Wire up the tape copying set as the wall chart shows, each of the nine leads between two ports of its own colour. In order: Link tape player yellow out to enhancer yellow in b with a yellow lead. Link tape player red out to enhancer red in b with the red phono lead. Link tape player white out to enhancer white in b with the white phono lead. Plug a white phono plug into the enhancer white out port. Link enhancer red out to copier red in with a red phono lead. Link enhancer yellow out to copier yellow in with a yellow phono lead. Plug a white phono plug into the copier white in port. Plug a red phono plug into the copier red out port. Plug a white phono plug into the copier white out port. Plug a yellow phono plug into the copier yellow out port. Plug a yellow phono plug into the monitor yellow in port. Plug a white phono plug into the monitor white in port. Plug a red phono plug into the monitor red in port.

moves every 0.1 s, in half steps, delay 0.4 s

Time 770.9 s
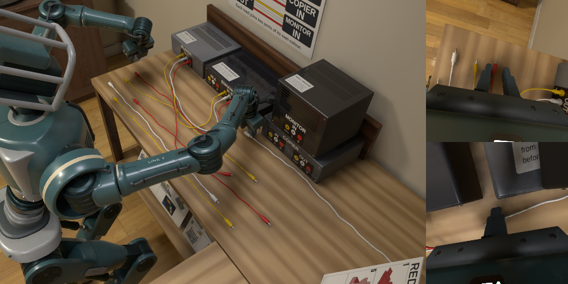C547 R539745490522596516558501418000e498683412 L425724573470587540579500561023e367665551

R492502490498500503500
R489500491498500503500
R492500490
R491500492499500502500
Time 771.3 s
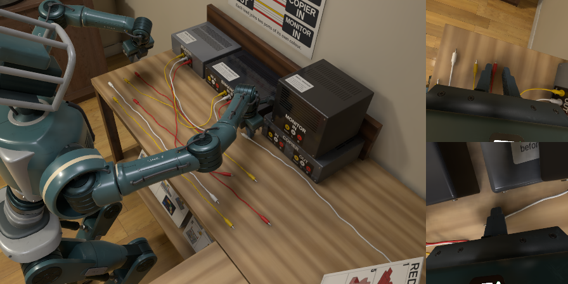C547 R537745488517598512558500418000e498682412 L425724573470587540579500561023e367665551

hold
hold
R500500500
hold
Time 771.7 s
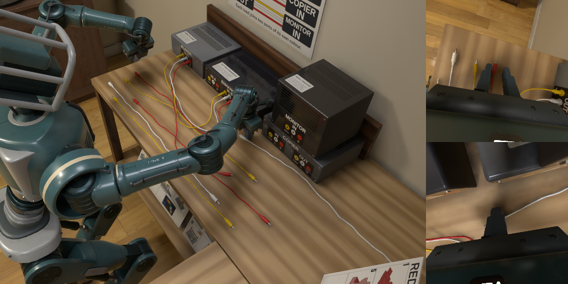C547 R535745486515598511558500418000e499682410 L425724573470587540579500561023e367665551

hold
R500492500500494500500
R500482500501486498510
R498468496503472495507
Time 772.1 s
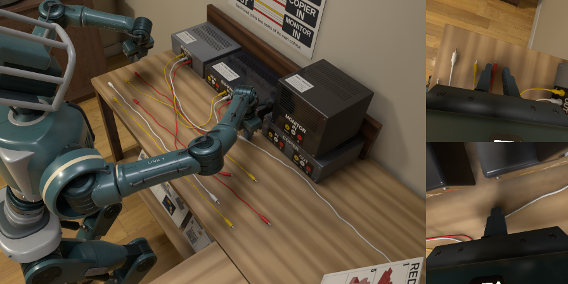C547 R535745485515598511558500418000e499682410 L425724573470587540579500561023e367665551

R494460494504456490506
R489460491507440488500
R484468488509430489507e510492441
R483478485512426491500e510500438
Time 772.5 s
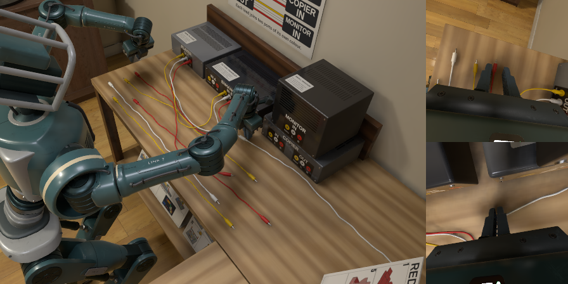C547 R535743485515598512563500423008e499681409 L425724573470587540579500561023e367665551

R482482487514424492505e508508444
R485488491514424492500e505512454
R488492493515424495500
R495496497515424498500
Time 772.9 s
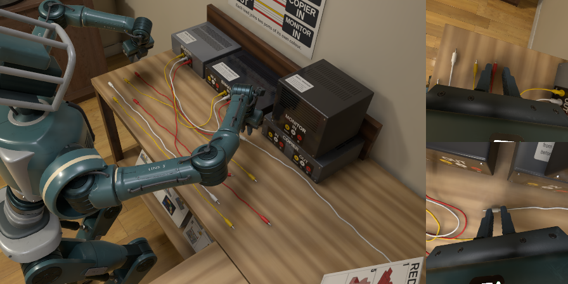C547 R532735483514596524591497458016e501679399 L425724573470587540579500561023e367665551

R500500500516424500500
R502504501515426502500
R503506502515432502500
R503506502511450502500
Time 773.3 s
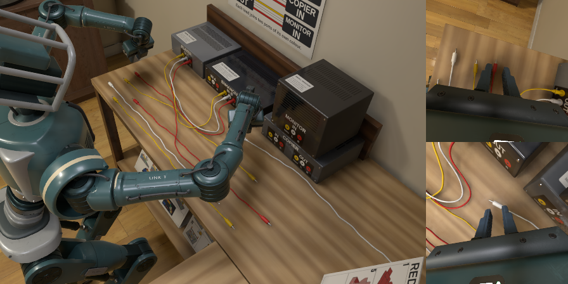C547 R529733481500592539599495511021e502681389 L425724573470587540579500561023e367665551

R502504501506470501500
R502500501503486499500
hold
R500502500
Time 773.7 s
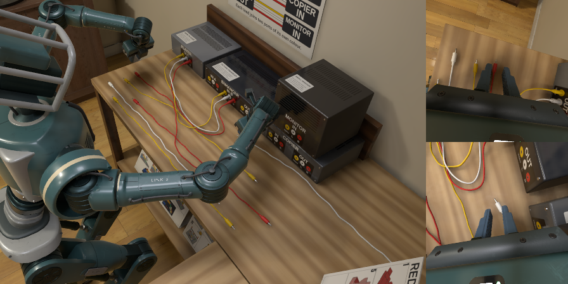C547 R529733481479588543584494554021e502688393 L425724573470587540579500561023e367665551

hold
hold
hold
R501514505499498502503
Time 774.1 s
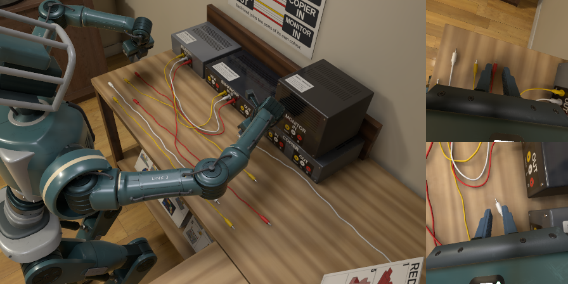C547 R530733482472586542576492565021e502689396 L425724573470587540579500561023e367665551

R501528510e497506517
R500542512e496514514
R500544507e498516508
R502540504 L500500500
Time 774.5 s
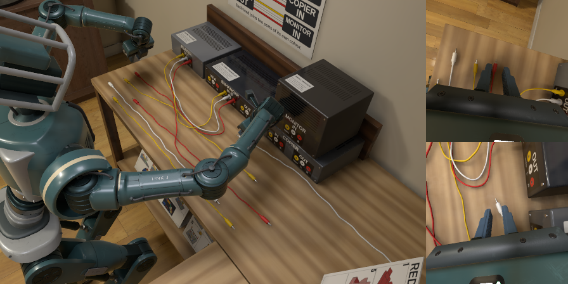C547 R530734482473586542576492565021e502689396 L425724573470587540579500561023e367665551

R501526503500498500500
R498512499499498502500
R494504494496500502500
R492504490494500506500
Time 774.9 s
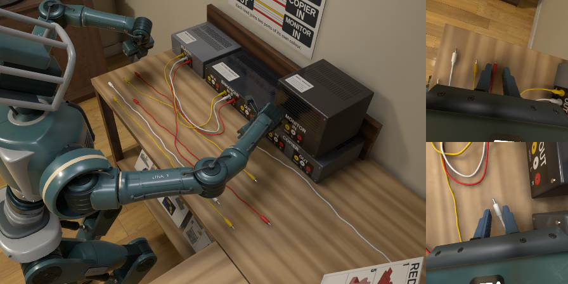C547 R530742483471586541575493566024e501692399 L425724573470587540579500561023e367665551

R492504490494500506500
R494504491494500506500
R495504492
R496502495
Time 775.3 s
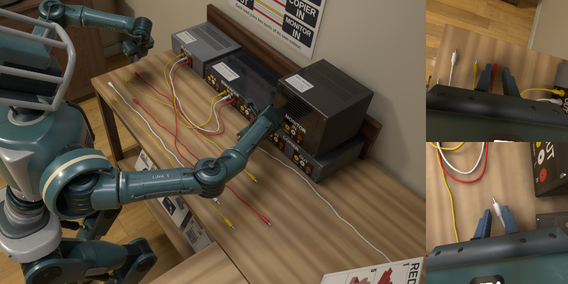C547 R530745483470586540575495566024e501694400 L425724573470587540579500561023e367665551

hold
hold
R498502499499500502476
hold
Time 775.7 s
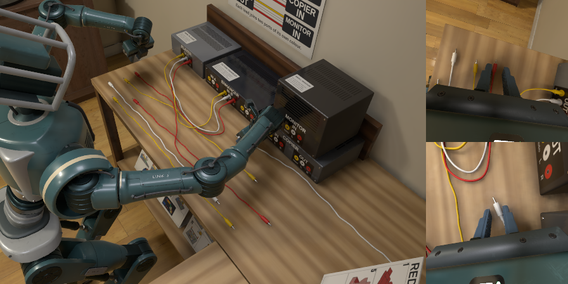C547 R528745482467587538575499566024e501694401 L425724573470587540579500561023e367665551

R500502500
hold
hold
hold
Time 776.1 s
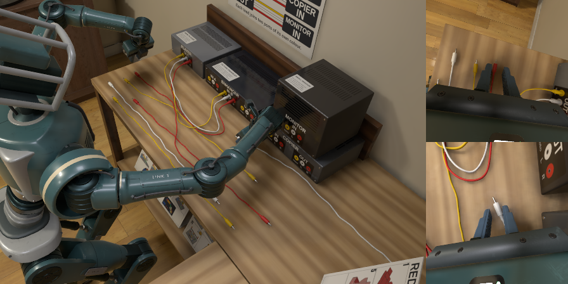C547 R528745481467587537575500566019e501694400 L425724573470587540579500561023e367665551

hold
hold
R496492502500502500500
R490480505500504500500
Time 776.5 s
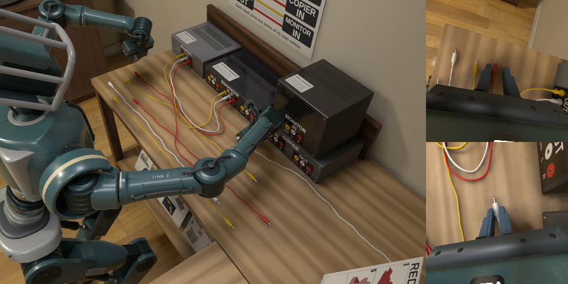C547 R528745481467587537575500566011e501694401 L425724573470587540579500561023e367665551

R478460513500510500500
R467444520500514500500
R456438529500516500500
R447442540500516500500e501466494 Le500502500
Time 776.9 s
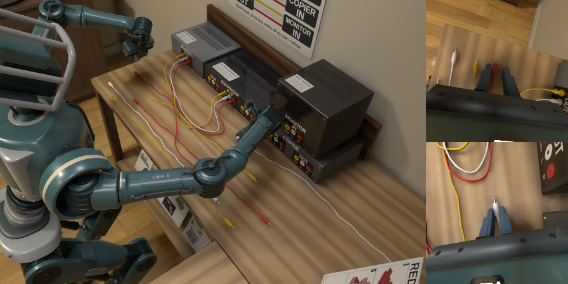C547 R527744482467587537575501566011e501693400 L425724573470587540579500561023e367665551

R437452553500518500500e499470509
R430462565502518501500e495472523
R426472572502518501500 Le501500498
R425476573500516500500
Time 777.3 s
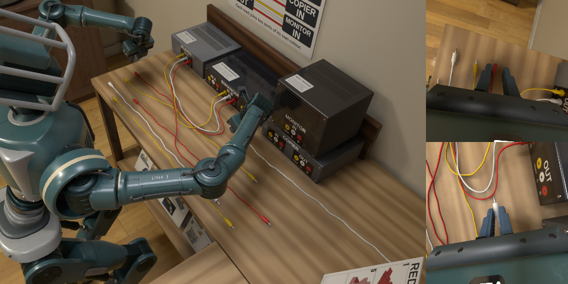C547 R520733487471587540582500558011e502689397 L425724573470587540579500561023e367665551

R423472577500516500500
R423480577500518500500
R424478578500518500500
R425476576502518501500
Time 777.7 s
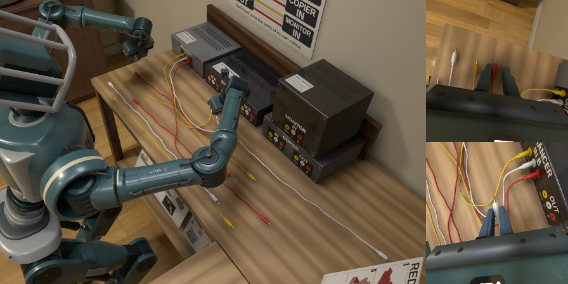C547 R505725500477587544589500546011e501683401 L425724573469587540579500561023e367665551

R425476576502518501500
R426476575500518500500e459472571
R440478560500524500500e461466556
R461480537500532500500
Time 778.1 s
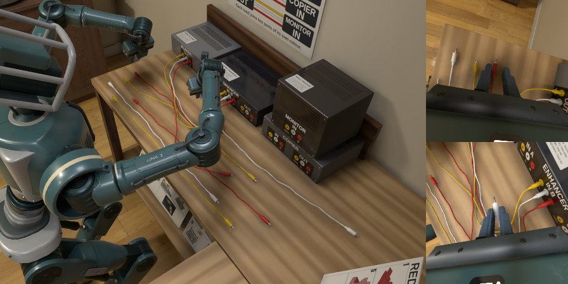C547 R489721516483587546594500535011e497678413 L425724573470587540579500561023e367665551

R506486494502546501500
R546490455502558501500
R577492428502564501500e525458433
R586496417499566502500
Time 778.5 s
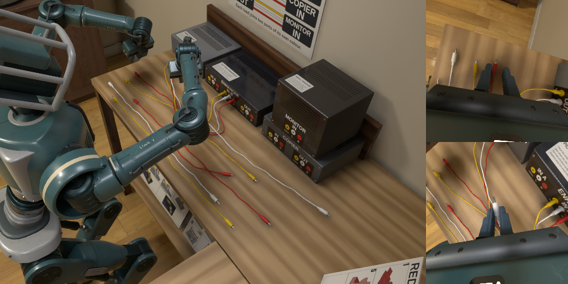C547 R475716530490587549598500519011e489672427 L425724573470587540579500561023e367665551

R588500420499564502500
R589506428497560501500
R587512443497552501500
R584516455500546500500e505494480
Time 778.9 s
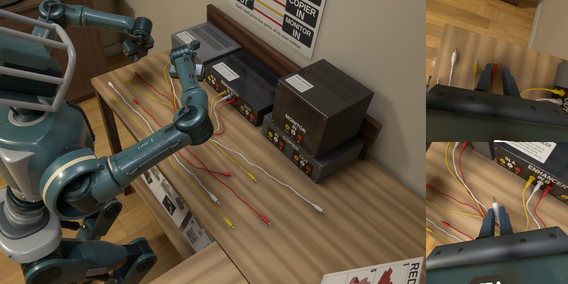C547 R485714520511586549597500478011e491665420 L425724573470587540579500561023e367665551

R581520467500540500500
R576518476500534500500
R569520483500528500500
R560520485501524498500
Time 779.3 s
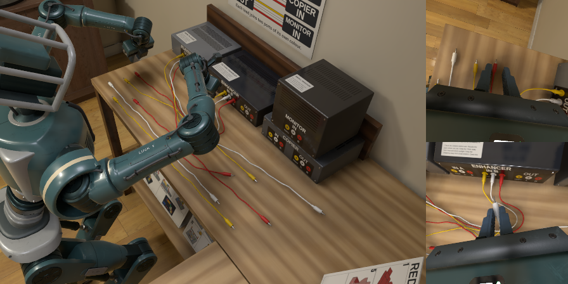C547 R504715506530587540580500440011e494661410 L425724573470587540579500561023e367665551

R544514489499518497500
R526508495498510499500
R510504499500504500500
R503502499
